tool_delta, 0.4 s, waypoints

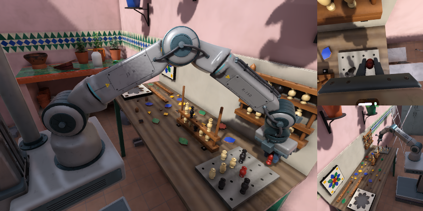R 427 456 441, 31 94 16, 46 0 -89, 21. Base. Camera 564, 0 48 88, 100 -1 0

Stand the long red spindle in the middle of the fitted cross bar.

R410395445500500500479
